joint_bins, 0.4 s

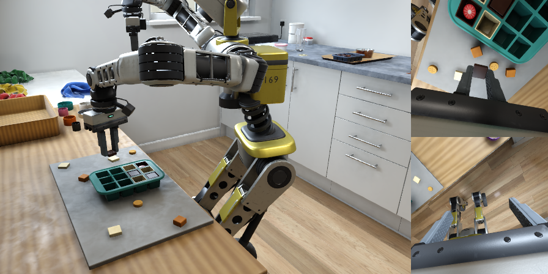R joints 140 48 -108 110 -53 98 -121, 353 -196 297, 0 0 -100, 0 -100 0, 110. L joints 107 41 -114 106 -81 75 12, 432 167 76, 0 0 -100, 76 65 0, 26. Torso joints 340. Base. Camera 298 1092 480, -14 -91 -38, -99 16 -1

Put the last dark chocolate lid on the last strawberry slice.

128 128 128 128 128 128 128 255 135 172 123 188 110 131 104 55 128 128 128 128
